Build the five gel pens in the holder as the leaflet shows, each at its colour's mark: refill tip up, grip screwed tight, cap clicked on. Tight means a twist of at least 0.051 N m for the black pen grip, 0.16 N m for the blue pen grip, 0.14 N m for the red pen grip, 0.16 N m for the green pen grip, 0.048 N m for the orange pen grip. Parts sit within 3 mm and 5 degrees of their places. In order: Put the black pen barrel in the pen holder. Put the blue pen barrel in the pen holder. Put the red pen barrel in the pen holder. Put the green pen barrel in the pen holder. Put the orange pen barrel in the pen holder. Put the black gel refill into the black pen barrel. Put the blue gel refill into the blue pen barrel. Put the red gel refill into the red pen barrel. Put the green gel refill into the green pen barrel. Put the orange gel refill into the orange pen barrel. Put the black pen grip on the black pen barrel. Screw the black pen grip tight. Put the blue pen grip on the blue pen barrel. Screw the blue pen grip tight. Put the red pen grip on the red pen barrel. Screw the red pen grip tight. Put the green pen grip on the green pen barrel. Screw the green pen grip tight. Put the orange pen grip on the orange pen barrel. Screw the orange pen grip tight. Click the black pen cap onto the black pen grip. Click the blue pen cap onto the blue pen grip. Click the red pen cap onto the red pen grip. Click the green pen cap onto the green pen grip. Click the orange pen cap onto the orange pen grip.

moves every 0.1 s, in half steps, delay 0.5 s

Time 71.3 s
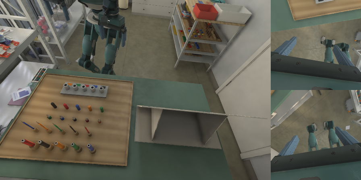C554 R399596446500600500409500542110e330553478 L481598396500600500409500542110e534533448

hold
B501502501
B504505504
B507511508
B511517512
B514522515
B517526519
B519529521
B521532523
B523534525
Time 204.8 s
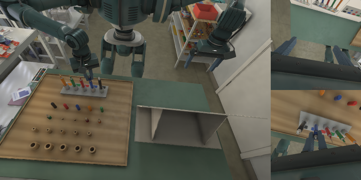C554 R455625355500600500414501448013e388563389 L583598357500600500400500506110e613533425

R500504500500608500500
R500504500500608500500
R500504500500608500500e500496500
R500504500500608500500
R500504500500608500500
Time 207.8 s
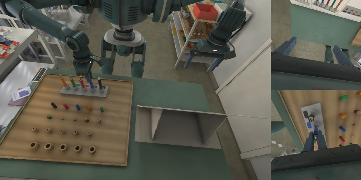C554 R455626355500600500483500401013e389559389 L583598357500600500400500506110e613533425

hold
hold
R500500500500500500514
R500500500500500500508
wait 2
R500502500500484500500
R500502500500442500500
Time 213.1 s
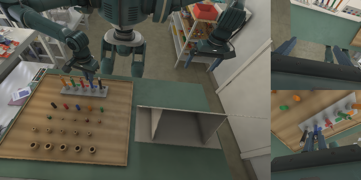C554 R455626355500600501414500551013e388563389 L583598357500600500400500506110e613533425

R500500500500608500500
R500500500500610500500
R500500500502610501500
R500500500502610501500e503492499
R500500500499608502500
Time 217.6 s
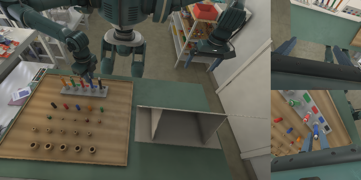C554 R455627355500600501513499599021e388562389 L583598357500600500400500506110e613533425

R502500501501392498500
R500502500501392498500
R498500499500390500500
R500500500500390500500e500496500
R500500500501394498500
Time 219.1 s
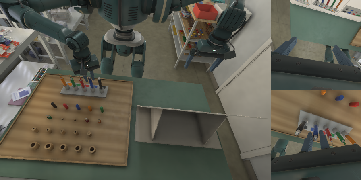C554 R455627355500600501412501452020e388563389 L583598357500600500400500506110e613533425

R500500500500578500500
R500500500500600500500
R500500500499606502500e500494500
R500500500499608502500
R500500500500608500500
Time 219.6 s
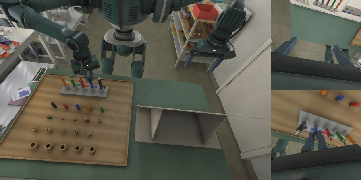C554 R455627355500600501410501456013e388563389 L583598357500600500400500506110e613533425

R500500500500606500500
R500500500500608500500e503494499
R500500500499606502500
R500500500499606502500
R500500500500606500500
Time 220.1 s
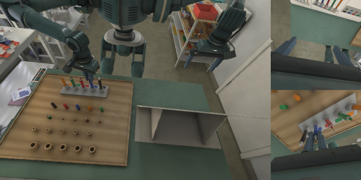C554 R455627355500600501412500548013e388563389 L583598357500600500400500506110e613533425

R500500500500608500500
R500500500499606502500e503492499
R500500500501606503500
R500500500502606501500
R500500500500608500500
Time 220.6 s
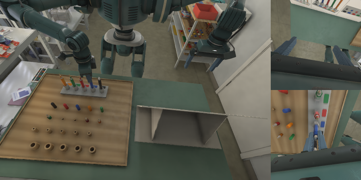C554 R455627355501600501495499600013e388562389 L583598357500600500400500506110e613533425

R500500500499608502500
R500500500499606502500e503492499
R500500500500606500500
R500500500502606501500
R500500500502608501500
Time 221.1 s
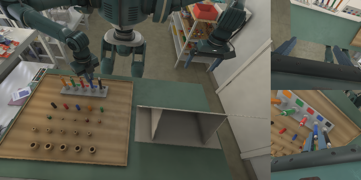C554 R455627355501600501583499556013e388562389 L583598357500600500400500506110e613533425

R500500500500602500500e503494499
R500500500500568500500
R500500500500528500500
hold
hold
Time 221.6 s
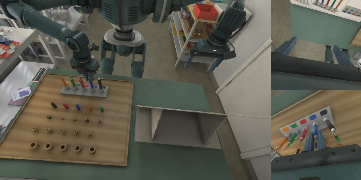C554 R455627355501600501591500459013e388561389 L583598357500600500400500506110e613533425

R500500500500500500515
R500500500500500500509
hold
hold
R500500500500496500500
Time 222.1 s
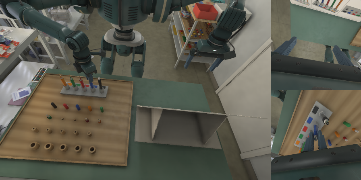C554 R455627355501600500567500426013e388560389 L583598357500600500400500506110e613533425

R500500500500466500500
R500500500500426500500
R500500500500406500500
R500502500500402500500
R500502500501402498500
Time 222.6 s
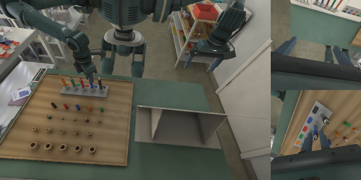C554 R455627355501600500568500426022e388560389 L583598357500600500400500506110e613533425

R500500500501402498500e503498499
R500498500500400500500
R500498500500400500500
R500502500501402498500
R500502500501402498500
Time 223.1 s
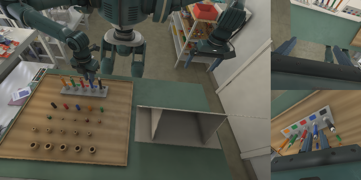C554 R455627355500600500600500491022e388562389 L583598357500600500400500506110e613533425

R500500500498400499500
R500498500498400499500e503496499
R500500500500402500500
R500500500500402500500
R500500500501400498500
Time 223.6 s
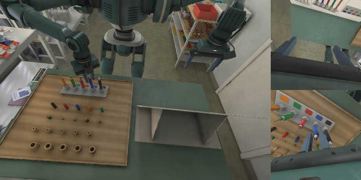C554 R455627355501600501566499576022e388562389 L583598357500600500400500506110e613533425

R500500500501402498500
R500500500500400500500
R500500500500400500500e500496500
R500500500500400500500
R500500500500404500500
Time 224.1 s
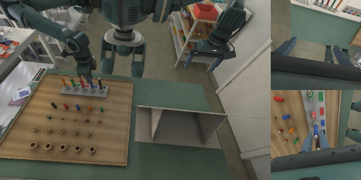C554 R455627355500600500477500597022e388562389 L583598357500600500400500506110e613533425

R500502500500436500500
R500500500500476500500
hold
R500500500500500500500
R500500500500500500479
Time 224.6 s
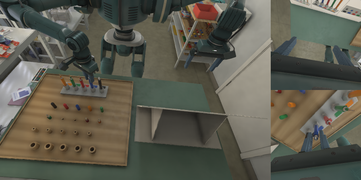C554 R455627355500600500408500538022e388563389 L583598357500600500400500506110e613533425

hold
hold
hold
R500500500500504500500
R500500500500538500500
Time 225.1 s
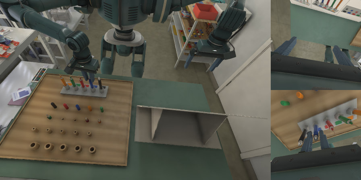C554 R455627355500600500402500519022e388563389 L583598357500600500400500506110e613533425

R500500500500580500500
R500500500500602500500e503494499
R500500500500610500500
R500500500500608500500
R500500500500610500500
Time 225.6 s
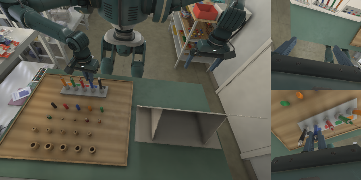C554 R455627355500600500403500524012e388563389 L583598357500600500400500506110e613533425

R500500500500608500500
R500500500499608502500e500494500
R500500500499608502500
R500500500500610500500
R500500500500608500500
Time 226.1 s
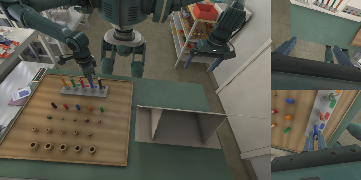C554 R455627355501600501476500597012e388562389 L583598357500600500400500506110e613533425

R501500498500610500500e503494499
R501500498502608501500
R500500500501608503500
R500500500499610502500
R500500500499610502500
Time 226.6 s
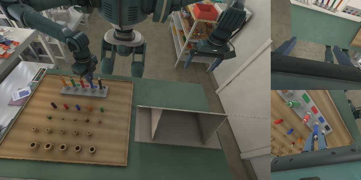C554 R455627355501600500572499570012e388562389 L583598357500600500400500506110e613533425

R500500500500598500500e503494499
R500500500500582500500
R500500500500566500500
R500500500500552500500
R500500500500534500500
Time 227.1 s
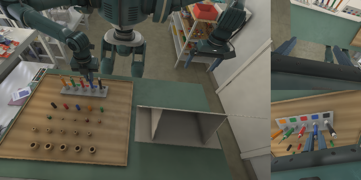C554 R455627355501600501599500484012e388561389 L583598357500600500400500506110e613533425

hold
hold
R500500500500468500500
R500500500500440500500
R501500498500456500500
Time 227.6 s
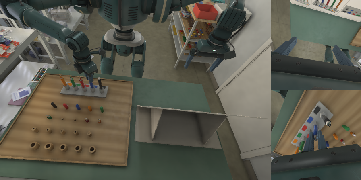C554 R455627355501600500570500428012e388561389 L583598357500600500400500506110e613533425

R501500498500486500514
R500500500500496500509
hold
hold
R500498500500494500500
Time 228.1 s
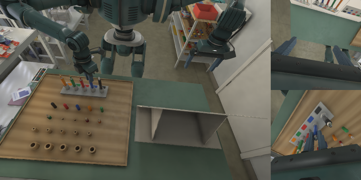C554 R455627355501600500586500448012e388561389 L583598357500600500400500506110e613533425

R500490500500456500500
R500476500500416500500e499486502
R501456498500398500500e498476504
R500444491501394498511
R501456463501396498500
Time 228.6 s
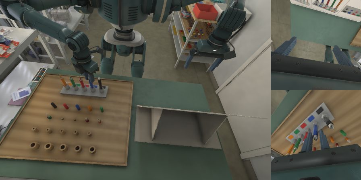C554 R455627355501600501587500450021e388561389 L583598357500600500400500506110e613533425

R500476435500394500500
R500494419500392500500
R503502414500394500500
R502510416498394499500
R500518415498392499500
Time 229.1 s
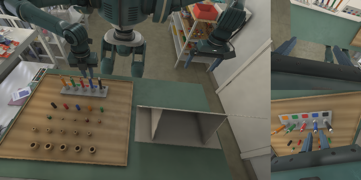C554 R455616351501600500592499539032e389557388 L583598357500600500400500506110e613533425

R500534421498396499500
R502550431498394499500
R501566444498394499500
R500574456497394501500
R500572465497394501500
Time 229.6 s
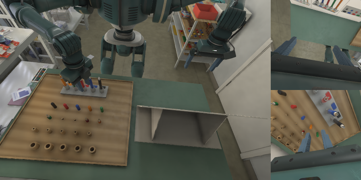C554 R456617328500600501516499599032e402561381 L583598357500600500400500506110e613533425

R499564471500394500500
R501548478500392500500
R500530485498400499500
R499514493498438499500
hold
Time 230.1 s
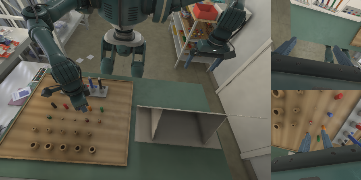C554 R456632315500600500432500573032e415571377 L583598357500600500400500506110e613533425

hold
hold
R500510500
R501522503
R501534503
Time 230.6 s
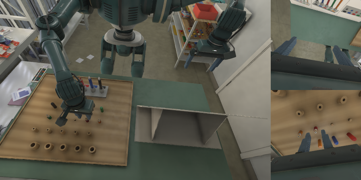C554 R456641310500600500400500504032e421575376 L583598357500600500400500506110e613533425

R502540501
R500536500
R500526500
R500514500
hold
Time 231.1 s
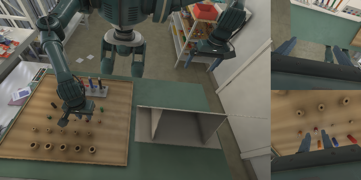C554 R456644311500600500400500505032e421578376 L583598357500600500400500506110e613533425

R500500500
R500500500500500500468
hold
hold
hold
